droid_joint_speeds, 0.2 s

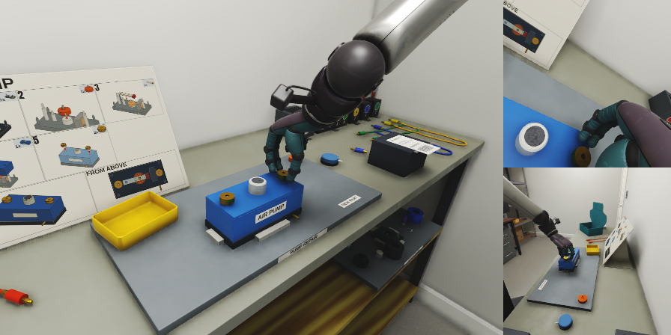R joints 22 81 49 108 37 -52 -68, 521 156 100, 0 1 -100, 100 8 0, 32, tips 15 23 124, 24 70 125, 6 70 125, -10 40 66, -22 39 59. Torso joints 892. Camera 72 455 369, 80 -41 -45, -43 -90 5

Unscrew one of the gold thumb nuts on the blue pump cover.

[-0.43, 0.38, 0.41, -0.54, 0.94, -1.35, 1.11, 0.67, 0.000, 0.000, 0.000, 0.000, 0.000, 0.000, 0.000, 0.000, 0.000, 0.000, 0.000, 0.000, 0.000, 0.000, 0.000, 0.008]
